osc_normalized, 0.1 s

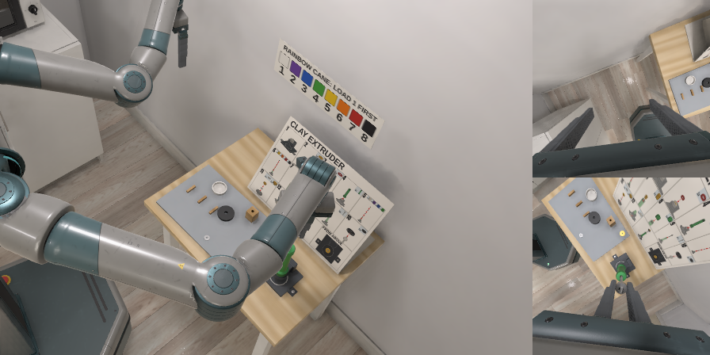R 678 -424 288, 0 0 -100, 88 -48 0, 24. L 675 308 310, 0 0 -100, 0 -100 0, 128. Base. Camera 146 -857 1434, 39 44 -81, 85 -51 13

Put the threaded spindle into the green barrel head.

[0.000, 0.002, 0.000, 0.002, 0.000, -0.004, 0.72, 0.000, 0.000, 0.000, 0.000, 0.000, 0.000, -1.00, 0.000, 0.000, 0.000]
